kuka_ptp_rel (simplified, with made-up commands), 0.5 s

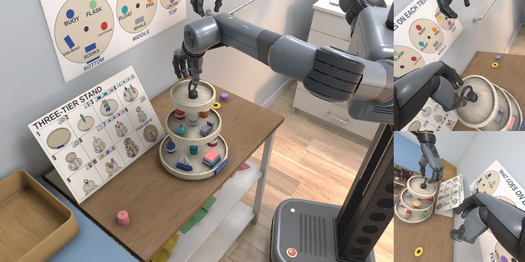R joints 102 75 -74 105 105 -64 15, 600 -129 454, 0 0 -100, 77 64 0, 42, tips 17 18 124, 26 76 125, 6 76 125, -13 40 67. L joints 113 73 -102 105 122 -44 -10, 603 124 351, -1 0 -100, -59 81 0, 29, tips 16 -24 123, 26 -70 125, 6 -69 125, -15 -69 121. Torso joints 692. Base. Camera 393 1018 970, 16 -72 -68, -98 -21 0

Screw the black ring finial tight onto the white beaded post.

R: PTP_REL {A1 0.02, A2 0.10, A3 0.02, A4 0.13, A5 0.01, A6 0.00, A7 0.05}
R: GRIP(42.0)
L: PTP_REL {A1 1.95, A2 0.32, A3 -1.27, A4 0.60, A5 -0.54, A6 0.13, A7 2.68}
L: SET_thumb({thumb_x 1.2, thumb_y -0.5, thumb_z -0.1})
L: SET_index({index_x -0.5, index_y 0.9, index_z 0.1})
L: SET_middle({middle_x 0.0, middle_y -1.3, middle_z 0.0})
L: SET_ring({ring_x 0.1, ring_y -1.0, ring_z 0.0})
